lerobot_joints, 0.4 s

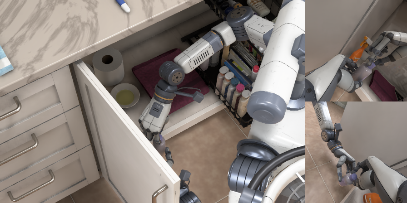R joints 54 38 -82 99 83 -44 -32, 372 4 182, -3 8 -100, 12 99 7, 4, tips 6 32 125, 25 57 126, 7 45 70, -10 41 62, -22 40 56. L joints -13 21 -35 83 20 17 71, 367 14 113, 34 -90 -28, -93 -36 -1, 32, tips 14 -22 124, 20 -69 125, 3 -69 125, -13 -66 121, -28 -66 110. Torso joints 55. Camera 41 672 1585, 24 -47 -85, -91 -42 -2
{"right_j1.pos": 54.4, "right_j2.pos": 37.5, "right_j3.pos": -82.2, "right_j4.pos": 98.9, "right_j5.pos": 82.6, "right_j6.pos": -44.0, "right_j7.pos": -31.5, "right_grip.pos": 4, "right_thumb_x.pos": 6.0, "right_thumb_y.pos": 31.8, "right_thumb_z.pos": 124.9, "right_index_x.pos": 25.3, "right_index_y.pos": 57.0, "right_index_z.pos": 126.3, "right_middle_x.pos": 6.8, "right_middle_y.pos": 44.8, "right_middle_z.pos": 69.6, "right_ring_x.pos": -10.1, "right_ring_y.pos": 41.5, "right_ring_z.pos": 61.7, "right_little_x.pos": -21.8, "right_little_y.pos": 40.5, "right_little_z.pos": 56.3, "left_j1.pos": -13.0, "left_j2.pos": 21.3, "left_j3.pos": -34.8, "left_j4.pos": 83.3, "left_j5.pos": 20.3, "left_j6.pos": 17.0, "left_j7.pos": 71.3, "left_grip.pos": 33, "left_thumb_x.pos": 14.4, "left_thumb_y.pos": -22.2, "left_thumb_z.pos": 124.3, "left_index_x.pos": 20.3, "left_index_y.pos": -69.2, "left_index_z.pos": 125.3, "left_middle_x.pos": 3.3, "left_middle_y.pos": -69.3, "left_middle_z.pos": 125.1, "left_ring_x.pos": -12.9, "left_ring_y.pos": -66.4, "left_ring_z.pos": 121.5, "left_little_x.pos": -27.7, "left_little_y.pos": -66.3, "left_little_z.pos": 109.7, "t1.pos": 54.8}

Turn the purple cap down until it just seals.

{"right_j1.pos": 54.3, "right_j2.pos": 37.5, "right_j3.pos": -82.2, "right_j4.pos": 98.9, "right_j5.pos": 82.6, "right_j6.pos": -43.9, "right_j7.pos": -31.5, "right_grip.pos": 7, "right_thumb_x.pos": 1.4, "right_thumb_y.pos": 29.2, "right_thumb_z.pos": 124.4, "right_index_x.pos": 28.0, "right_index_y.pos": 60.1, "right_index_z.pos": 125.9, "right_middle_x.pos": 6.8, "right_middle_y.pos": 44.7, "right_middle_z.pos": 68.7, "right_ring_x.pos": -10.2, "right_ring_y.pos": 41.4, "right_ring_z.pos": 61.6, "right_little_x.pos": -21.5, "right_little_y.pos": 40.5, "right_little_z.pos": 56.5, "left_j1.pos": -13.0, "left_j2.pos": 21.4, "left_j3.pos": -34.7, "left_j4.pos": 83.3, "left_j5.pos": 20.3, "left_j6.pos": 17.0, "left_j7.pos": 71.3, "left_grip.pos": 18, "left_thumb_x.pos": 18.9, "left_thumb_y.pos": -66.2, "left_thumb_z.pos": 105.4, "left_index_x.pos": 20.0, "left_index_y.pos": -43.4, "left_index_z.pos": 115.5, "left_middle_x.pos": 3.6, "left_middle_y.pos": -56.7, "left_middle_z.pos": 120.2, "left_ring_x.pos": -12.5, "left_ring_y.pos": -61.1, "left_ring_z.pos": 120.1, "left_little_x.pos": -27.6, "left_little_y.pos": -66.2, "left_little_z.pos": 109.7, "t1.pos": 54.8}
